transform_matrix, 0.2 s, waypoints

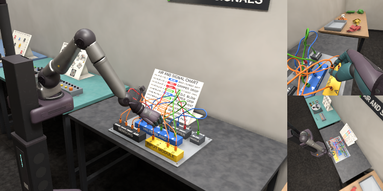R 394 -498 990, 63 6 -77, 9 -100 -1, 1, tips 21 36 124, 17 58 125, 7 45 62, -10 43 56, -22 42 51. Base. Camera -658 -1323 1726, 68 61 -40, 67 -74 2
matrix: 0.772 0.085 0.630 0.394 0.063 -0.996 0.058 -0.498 0.633 -0.005 -0.774 0.990; gripper: 0.001; thumb: 0.021 0.036 0.124; index: 0.017 0.058 0.125; middle: 0.007 0.045 0.062; ring: -0.010 0.043 0.056; little: -0.022 0.042 0.051
base: 0.000 0.000 0.000

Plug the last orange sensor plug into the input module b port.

matrix: 0.769 0.080 0.634 0.394 0.061 -0.997 0.052 -0.499 0.636 -0.001 -0.772 0.928; gripper: 0.000; thumb: 0.020 0.058 0.115; index: 0.020 0.037 0.116; ring: -0.010 0.042 0.056; little: -0.021 0.042 0.051
